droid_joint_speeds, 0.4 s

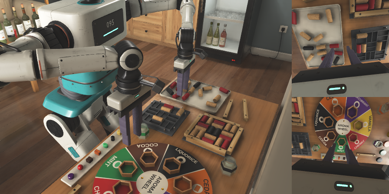R joints 120 64 -116 116 -78 86 -122, 400 -300 167, 0 0 -100, -17 -99 0, 40. L joints 98 44 -109 116 -91 75 67, 398 173 66, 0 0 -100, -7 -100 0, 52. Torso joints 290. Base. Camera 688 -773 668, -38 75 -55, 89 45 -1

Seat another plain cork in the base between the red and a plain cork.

[0.00, 0.00, 0.00, 0.00, 0.00, 0.00, 0.00, 0.69, -0.03, 0.51, -0.04, -0.11, -0.05, 0.00, -0.60, 0.59, 0.000, 0.000, 0.000, 0.000]
